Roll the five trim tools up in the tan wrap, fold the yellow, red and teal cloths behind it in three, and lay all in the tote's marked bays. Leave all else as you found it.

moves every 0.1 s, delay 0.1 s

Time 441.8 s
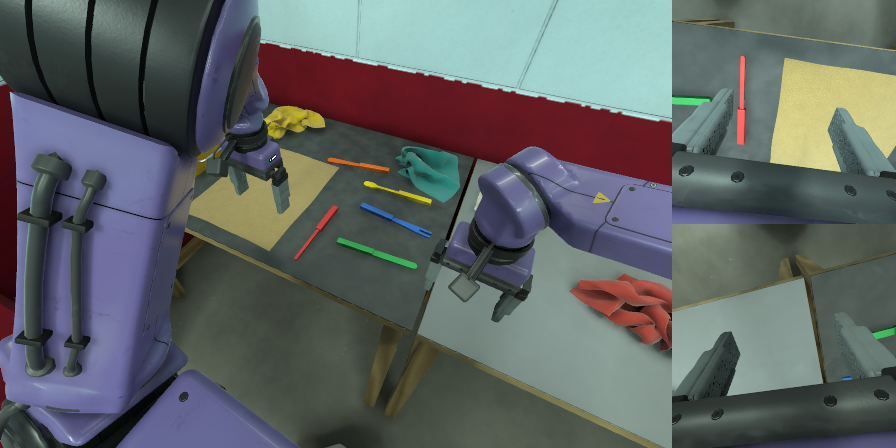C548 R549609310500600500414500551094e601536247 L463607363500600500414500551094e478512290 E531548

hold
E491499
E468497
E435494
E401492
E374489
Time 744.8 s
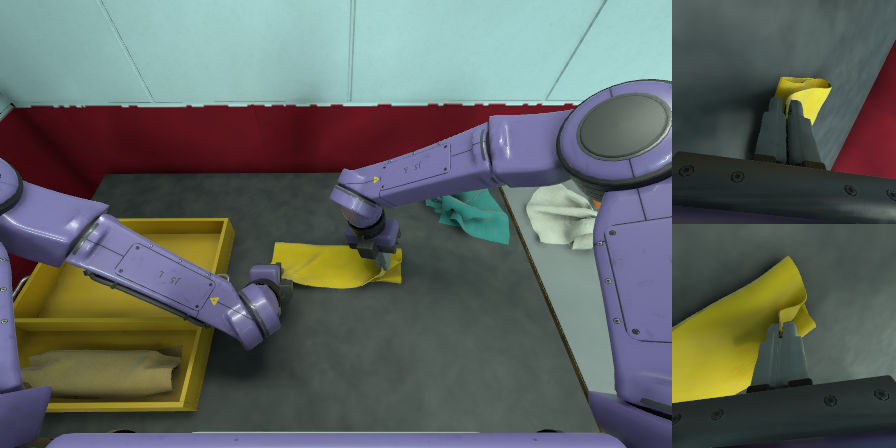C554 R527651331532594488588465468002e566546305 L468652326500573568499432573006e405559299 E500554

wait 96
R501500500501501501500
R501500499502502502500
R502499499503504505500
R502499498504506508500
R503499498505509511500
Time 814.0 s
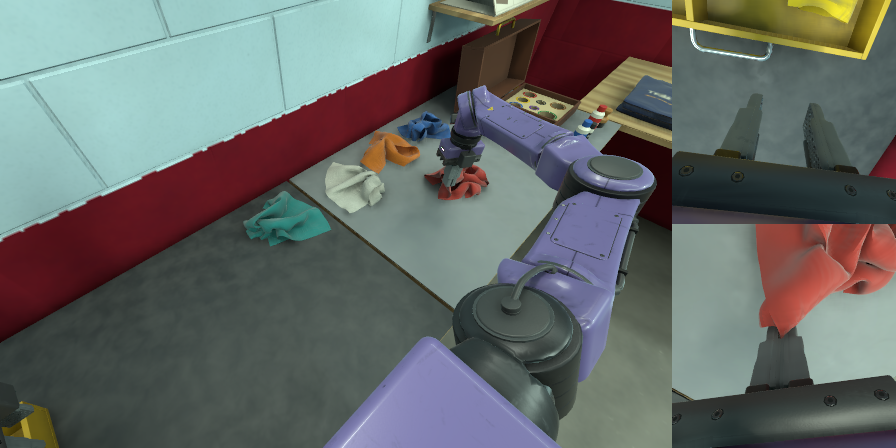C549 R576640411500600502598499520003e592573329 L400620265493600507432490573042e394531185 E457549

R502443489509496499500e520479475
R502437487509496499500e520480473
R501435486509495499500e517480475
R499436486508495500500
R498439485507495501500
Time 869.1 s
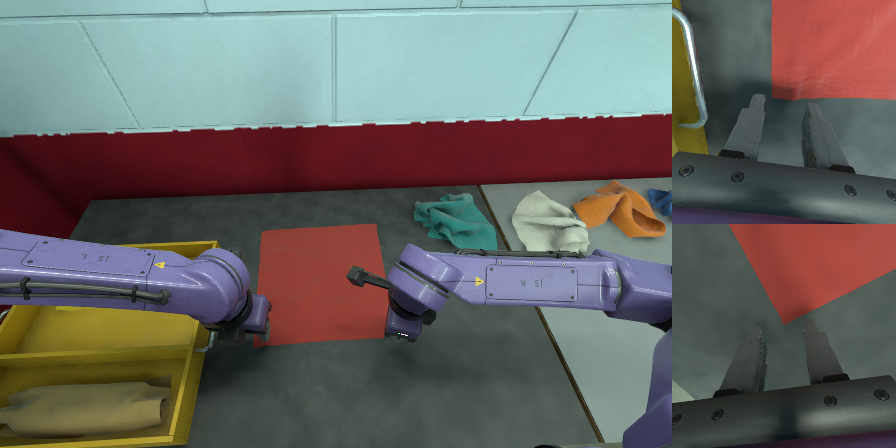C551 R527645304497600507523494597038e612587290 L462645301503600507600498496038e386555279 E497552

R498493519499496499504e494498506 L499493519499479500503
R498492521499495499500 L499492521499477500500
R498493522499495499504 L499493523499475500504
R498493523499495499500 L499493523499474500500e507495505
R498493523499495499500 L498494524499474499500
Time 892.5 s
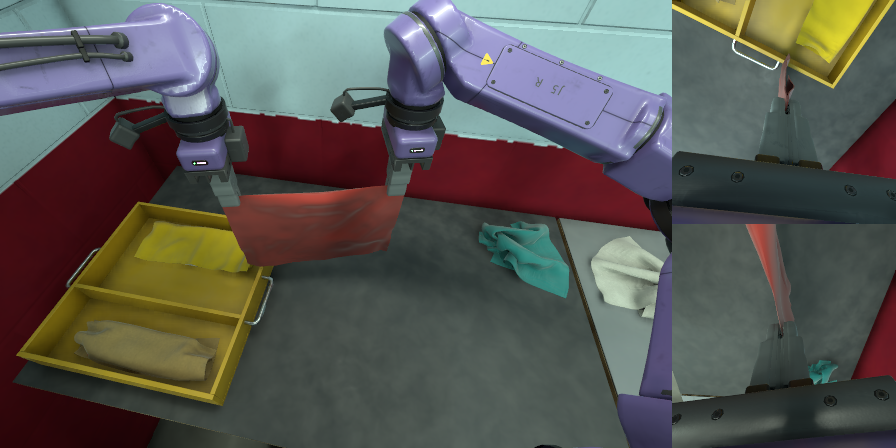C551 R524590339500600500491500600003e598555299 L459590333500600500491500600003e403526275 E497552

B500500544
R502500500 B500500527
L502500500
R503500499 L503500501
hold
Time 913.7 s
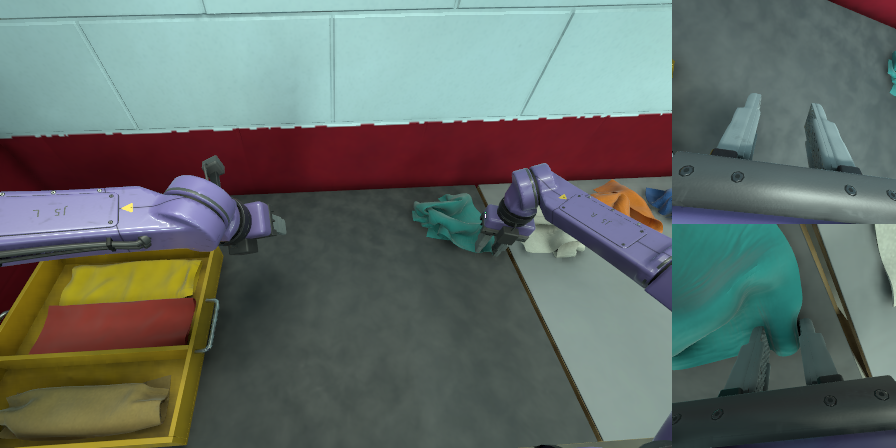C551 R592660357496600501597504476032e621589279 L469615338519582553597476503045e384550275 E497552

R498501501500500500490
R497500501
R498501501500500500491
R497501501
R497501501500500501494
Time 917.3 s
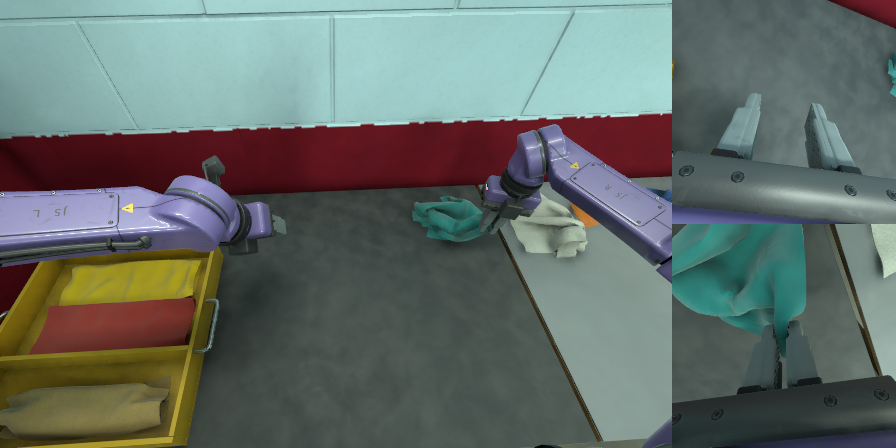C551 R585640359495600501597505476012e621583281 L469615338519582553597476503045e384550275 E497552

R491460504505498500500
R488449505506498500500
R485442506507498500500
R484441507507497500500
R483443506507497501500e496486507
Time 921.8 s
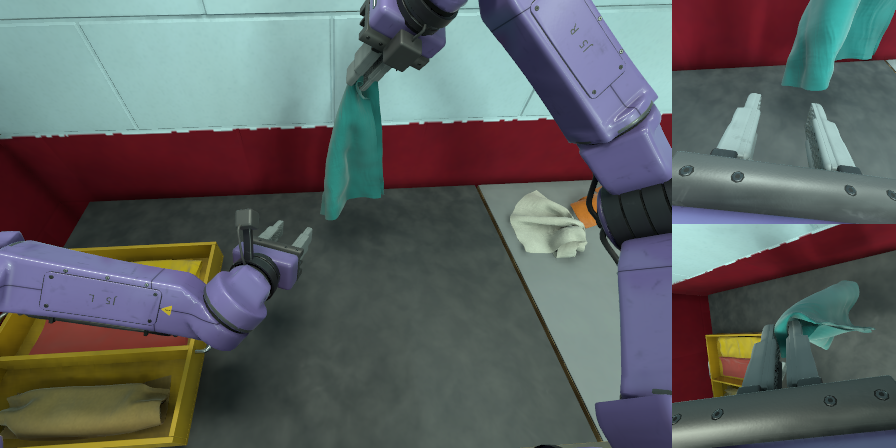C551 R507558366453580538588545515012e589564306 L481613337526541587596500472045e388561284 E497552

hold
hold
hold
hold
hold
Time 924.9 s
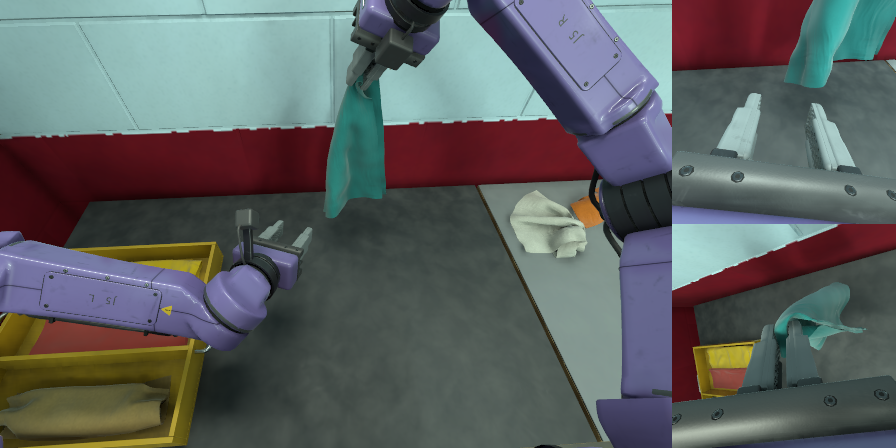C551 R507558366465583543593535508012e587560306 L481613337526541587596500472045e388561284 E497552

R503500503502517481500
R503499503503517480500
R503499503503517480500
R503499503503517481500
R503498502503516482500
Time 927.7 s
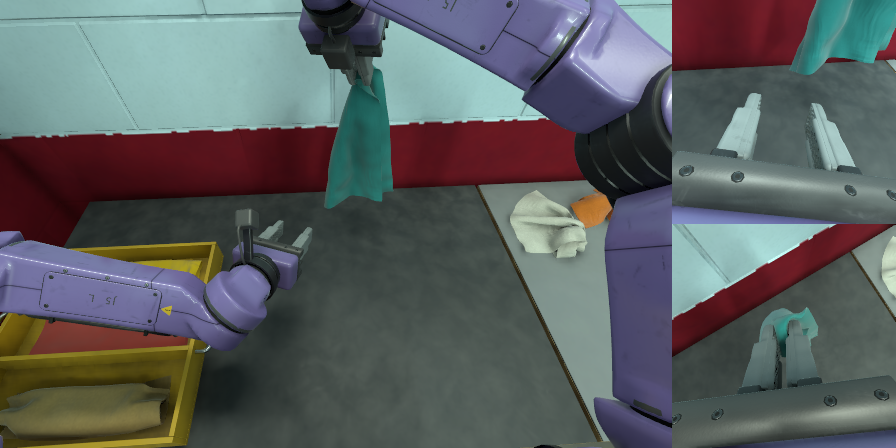C551 R510558368526582550594489468012e566537303 L481613337526541587596500472045e388561284 E497552

R502501498500506501500 L506501498501499499500
R503502498500508502500 L508502497501499499497
R504503497500511502500 L511503496501498499500
R506504497499514502500 L513504496501498500500
R507505496499517503500 L516505495502498500500
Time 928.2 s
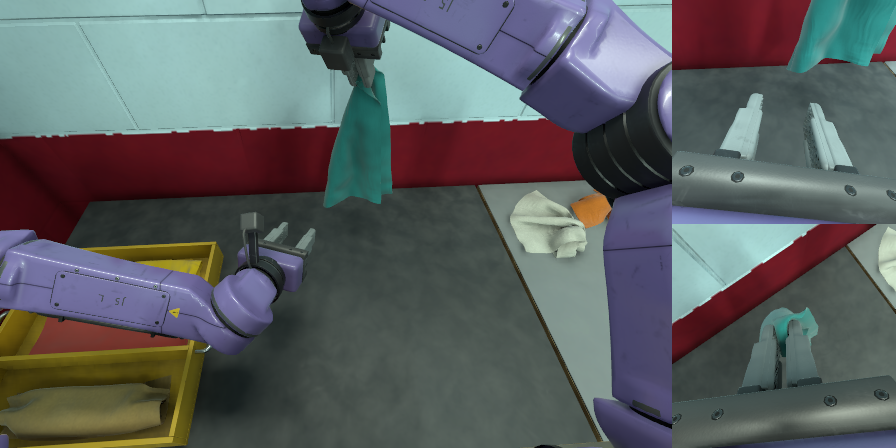C551 R510558368528583548592490462012e565537303 L483613336525540588596500473042e391562286 E497552

R507505495499519503500 L518505494502497500500e522512519
R507505494499522504500 L520506493502497500500
R508506494500523504500 L521506492502497500500
R508506494500525505500 L522506492502497499500
R509507493499525505500 L523507492502497499497
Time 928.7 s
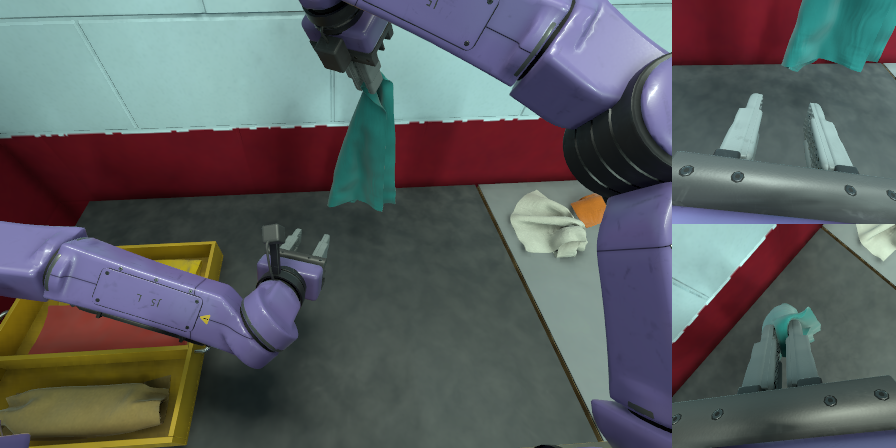C551 R513560366536585538579494439012e562536302 L490615334522538590597500476042e400566293 E497552

R509507493499526505500 L523507492502497499500
R509507493499526505500e491495498 L524507492502497500500e531522515
R508506493499526504500e491494496 L523506492503496500500
R507506493499525504500e492493495 L522506492
R507506493499524504500e493494496 L521506492502497499500
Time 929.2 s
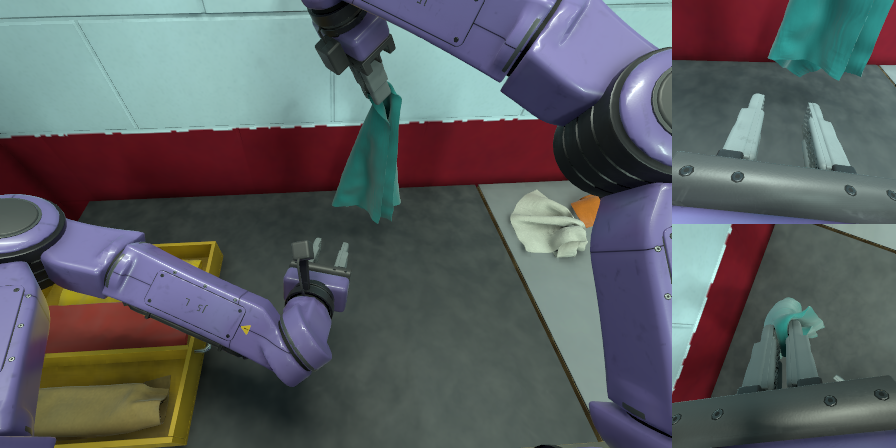C551 R516563363541588524554498416012e559535301 L499618331518536592598500481039e412573300 E497552

R506506494500523504500e494495496 L520506493502497499500
R506505494500521504500e495496498 L519506494502497499500
R505504495500519504500e496496497 L517505494502497500497
R504504496499516503500e496497497 L515504495
R503503496499513502500e498498497 L513503495501499500500
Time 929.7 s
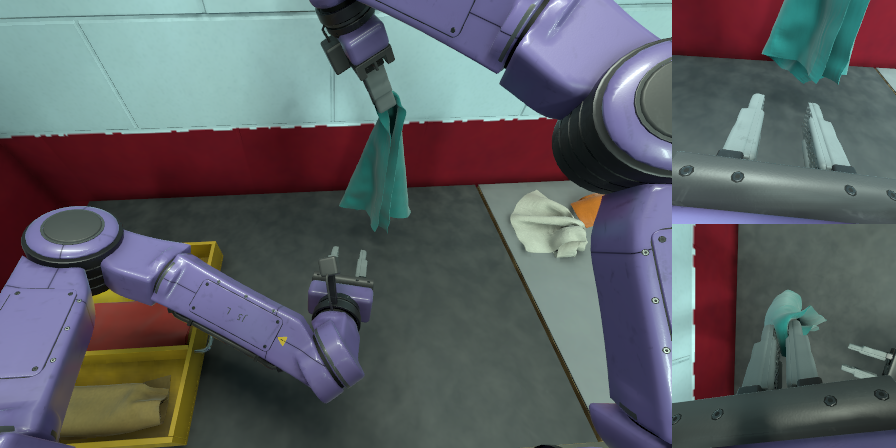C551 R519565361542590511526499403012e557533300 L507620328514533593599500485037e422581303 E497552

R503502497500509502500e500498500 L509503496501499500500
R502502498500506501500 L506502497
R501501499500504501500
hold
hold
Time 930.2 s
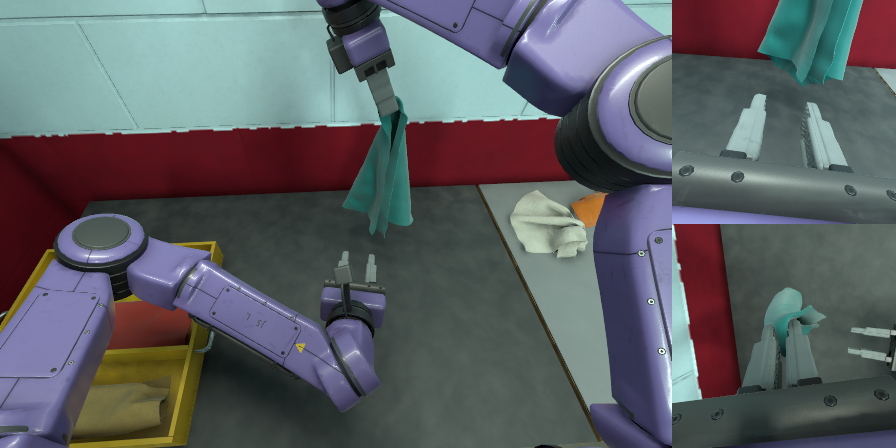C551 R520566360541591505513499401012e556532300 L510621327513532594599500486036e427584303 E497552

hold
hold
hold
hold
hold
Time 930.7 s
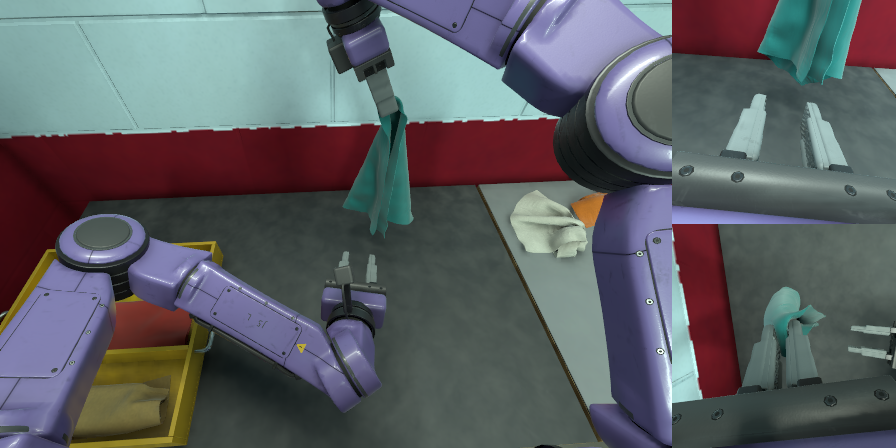C551 R520566360541591504512499401012e556532300 L511621327513532594599500486036e427584303 E497552

hold
hold
hold
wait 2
L504500504501499503495
L509500508502499507490
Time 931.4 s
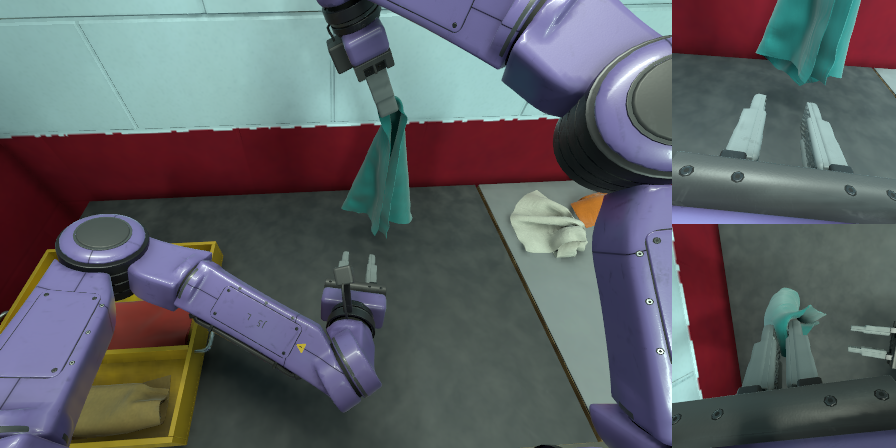C551 R520566360541591504512499401012e556532300 L511621327513532594599500486036e427584303 E497552

L516499514504498512500
L520499518505498516495
L520499522505498516500
L517500523504498514500
L512501523503499509500e518493501
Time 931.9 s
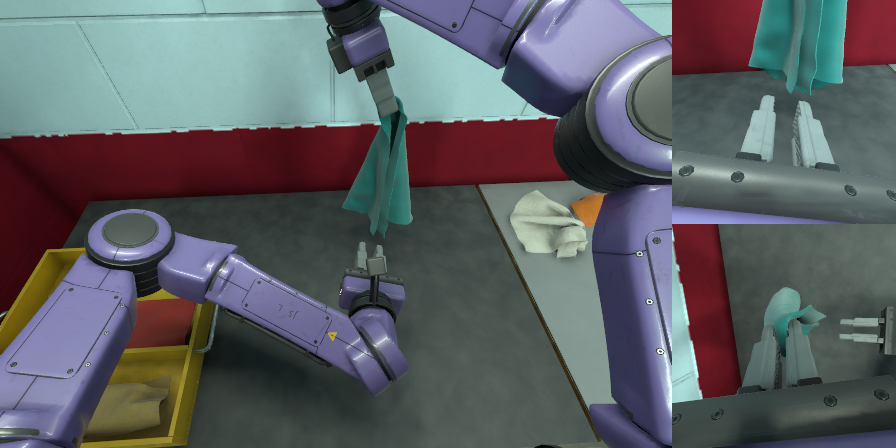C551 R520566360541591504512499401012e556532300 L516621333505528596598518490021e435583304 E497552

L506502523e508492501
L503504523e502492501
L501506523e500491501
L501506522500500500500e500492501
L501506520e502495500
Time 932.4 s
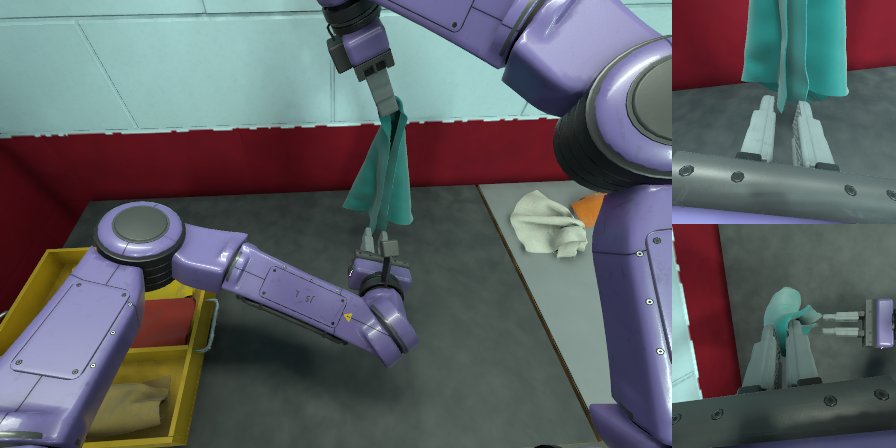C551 R520566360541591504512499401012e556532300 L519622342503527596597524491021e440580305 E497552

L501505516
L500505512
hold
hold
L500500501
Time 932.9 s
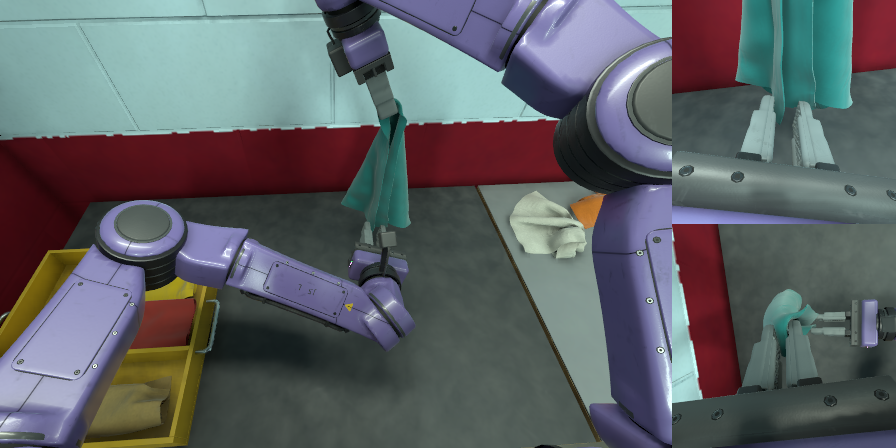C551 R520567360541591504512499401012e556533300 L519625348502527596597524491021e440580305 E497552

hold
hold
hold
hold
hold
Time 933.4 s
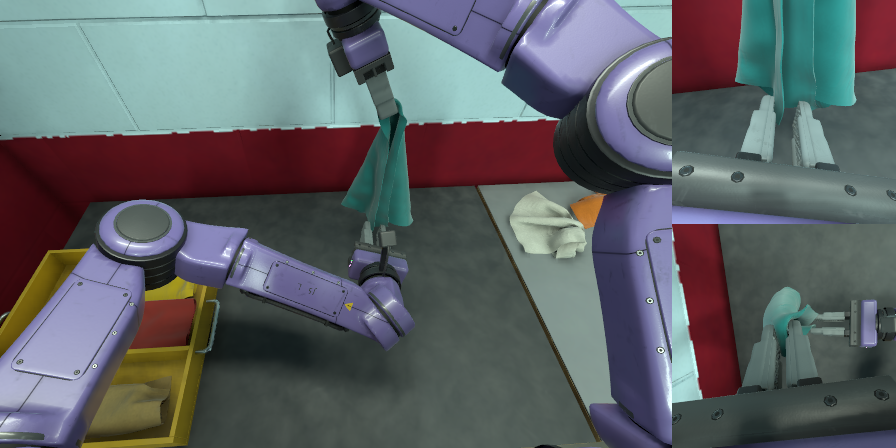C551 R520567360541591504512499401012e556533300 L519625348502527596597524491021e440580305 E497552

hold
hold
hold
L499500501500500500493
L499500502500500500490
L498500504500500500493
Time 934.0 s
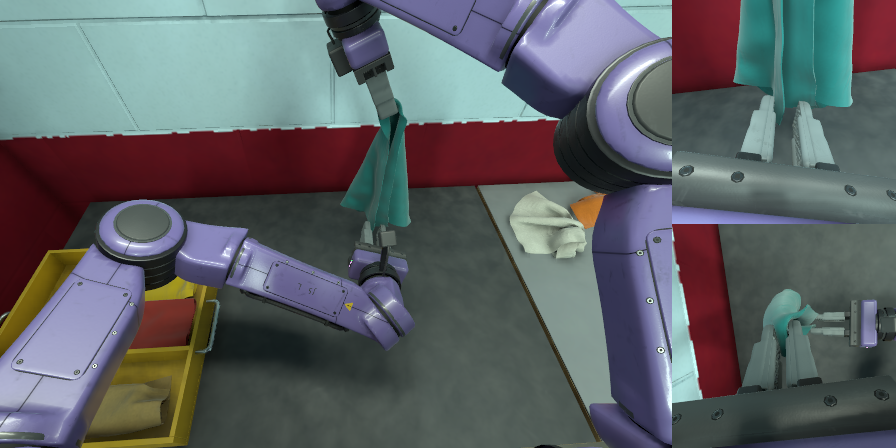C551 R520567360541591504512499401012e557533300 L519625348502527596597524491015e440580305 E497552

L497500505500500500494
L497500505
L497500504
hold
L499499502
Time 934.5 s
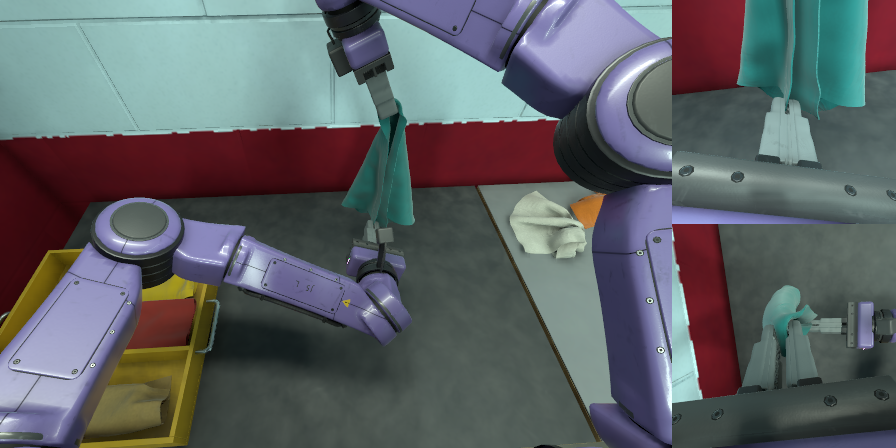C551 R520567360541591504512499401012e557533300 L518625349502527596597524491002e440579305 E497552

hold
hold
hold
hold
hold
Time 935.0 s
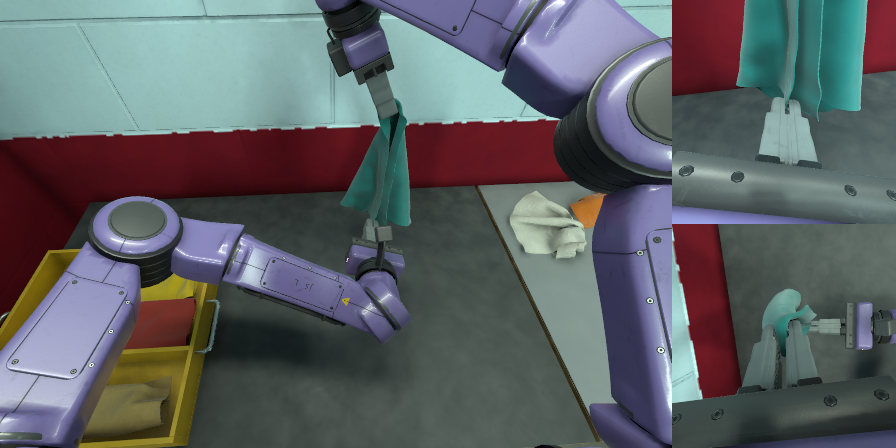C551 R520567360541591504512499401012e556533300 L518625350502527596597524491002e439578305 E497552

hold
hold
hold
hold
hold
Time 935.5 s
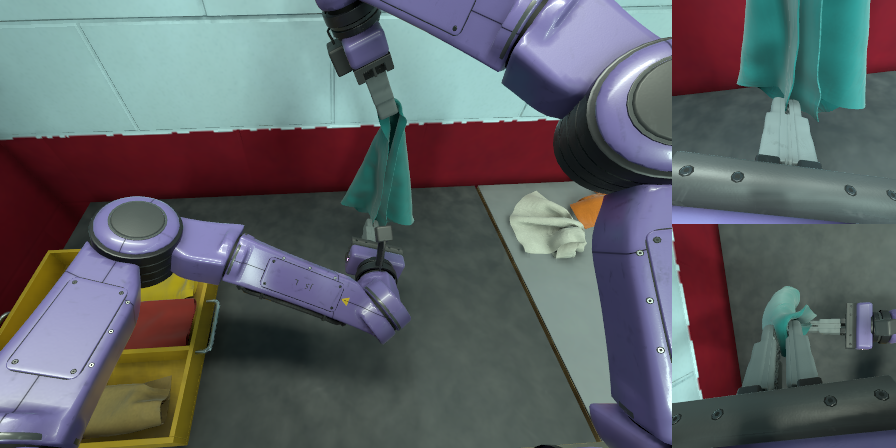C551 R520567360541591504512499401012e557533300 L518625350502527596597524491002e439578305 E497552

hold
hold
hold
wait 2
R500500500500498500500 L498499500499500499500
R501500500500497500500 L496498500498500498500
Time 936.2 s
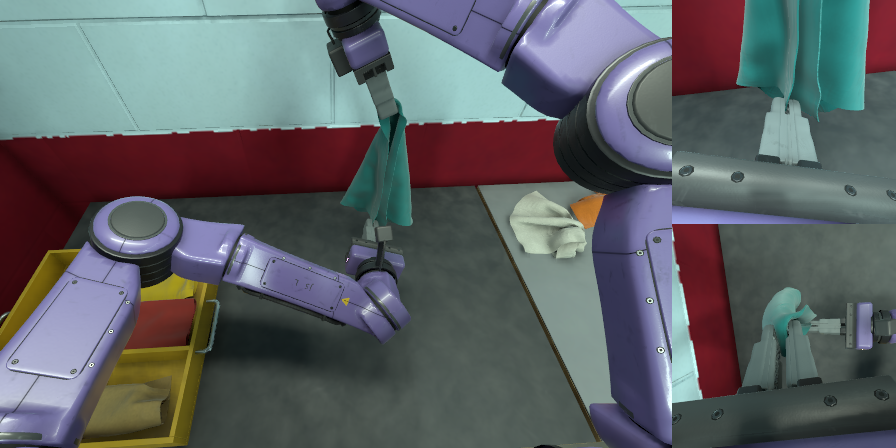C551 R520567360541591504512499401012e557533300 L518625350502527596597524491002e439578305 E497552

R501500501500494501500 L492495500497501497500
R502500501500491501500 L488492501495501495500
R502501502500487502500 L483488502493501493500e471489499
R502501502500484503500 L480486503491501491500
R503501503501481503500 L476483503490502490500
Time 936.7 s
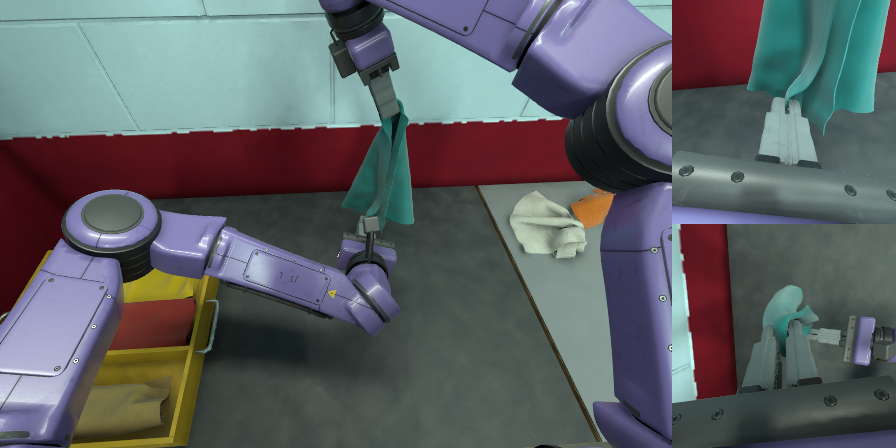C551 R520567361539592508523499403012e559532300 L514622350505532595598517489002e434575305 E497552

R503501503501479503500 L473481504489502489500
R503502503501478503500 L471479504488502489500
R503502503500477503500 L470478504487502489500e449481484
R502502504500476503500e524504499 L469477504486502489500e450484481
R502503504500475503500 L469477504486502490500e450485478
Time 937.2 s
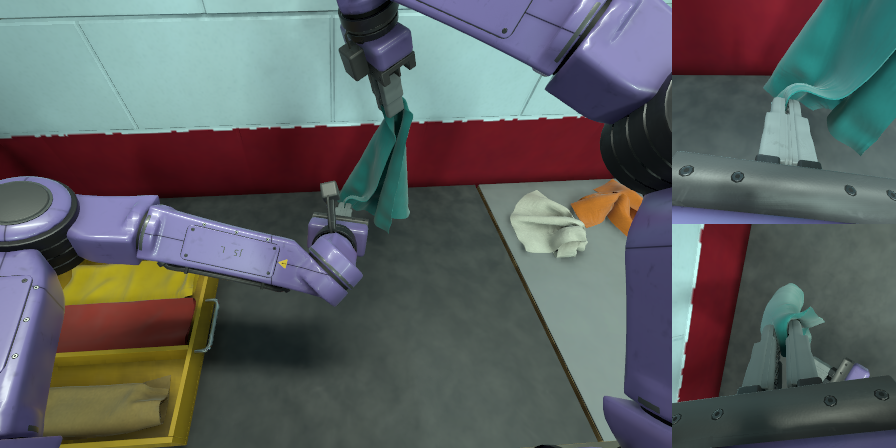C551 R522567362531593519550501413012e568533301 L503614352513545588599501485002e417567302 E497552

R501502504501476503500 L469475504487502491500e456485477
R502503503501477503500 L470476504487502492500e460486476
R501502504501478503500 L472477505487501494500e467487478
R501503504501479502500 L474477506488501496500
R500503504502479502500 L475478507489501499500
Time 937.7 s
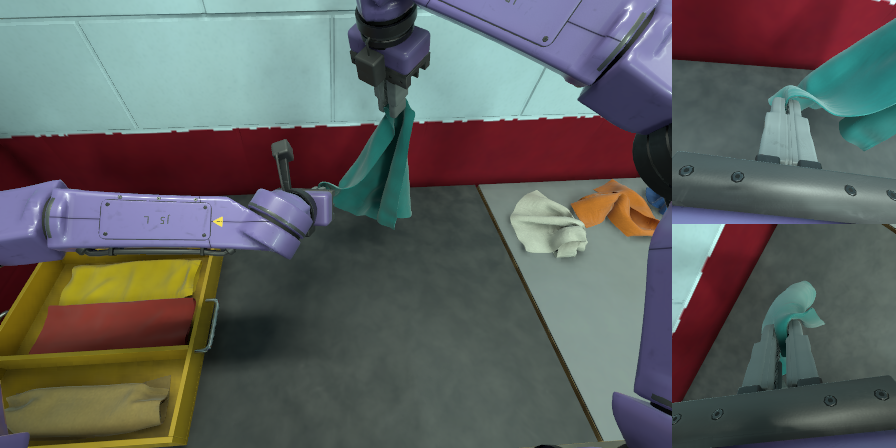C551 R522568363520594528574504433012e577536300 L491605354521558578598487484002e400561293 E497552

R500503505502480501500 L475477508489501500500
R499503506503479501500 L475476510488501501500
R499504507503478501500 L475474512488502501500
R498506509503476501500 L475472514487502502500
R498506510503475501500 L475472516487502502500e496490493
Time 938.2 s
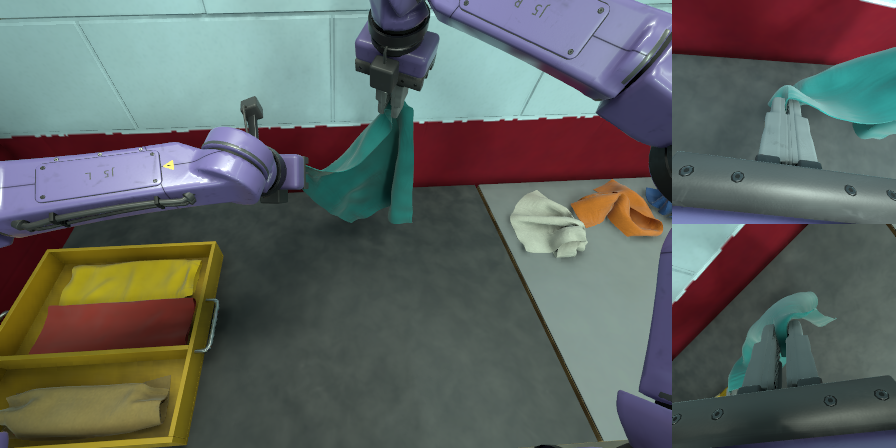C551 R522570366509593535590507457012e583539301 L481596357522570568598485484002e393556287 E497552

R499507511503474501500 L475471517486502502500e499492496
R499506511503474501500 L475471517486503502500
R498506511503474500500 L476471517486503502500
R498506510504476500500 L477472517487503503500
R498506510504477500500 L479473517488502502500
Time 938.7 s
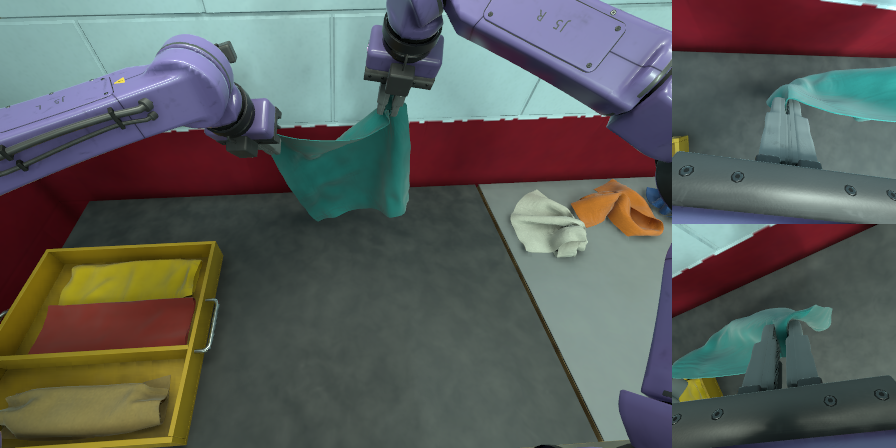C551 R521572370496592539599509491012e589544301 L472585364522582553597485484002e393552285 E497552

R499506509503479500500 L481476515490502502500
R499505508502482500500 L483479513491502502500
R499504507502485501500 L486482511492502502500
R499503505502489501500 L489487509
R500502504501492500500 L492490507496500501500
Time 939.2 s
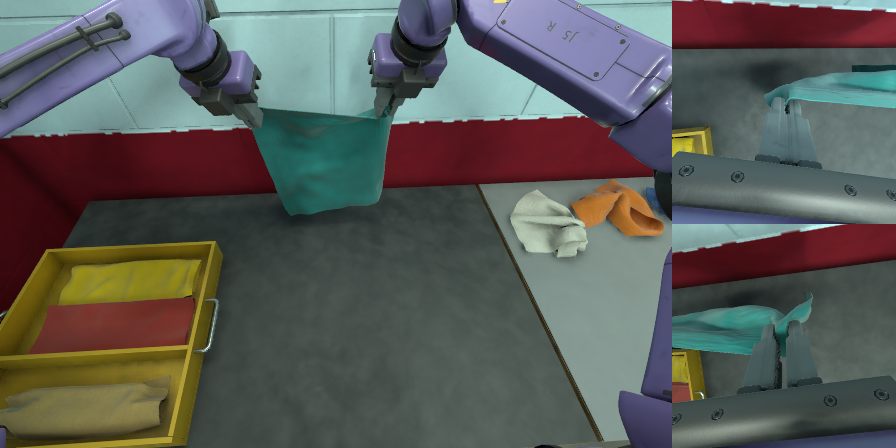C551 R520574373485590540598509517012e592548301 L465576369521589541597485483003e397548287 E497552

L494494504498500501500
R502501501
hold
hold
hold
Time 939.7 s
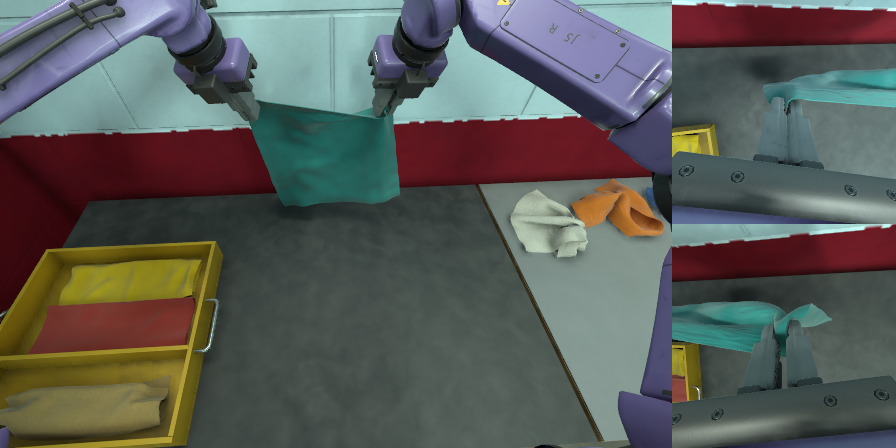C551 R520574374482590540597509523012e592549301 L464574370521590538597485482004e400547288 E497552

hold
hold
hold
hold
hold
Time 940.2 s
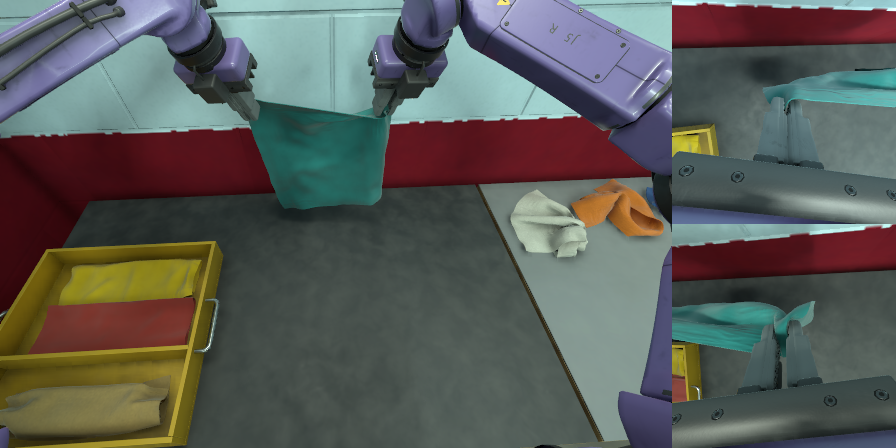C551 R520574374482590540597509523012e592549301 L464574370521590538597485482004e400547288 E497552

hold
hold
hold
hold
hold
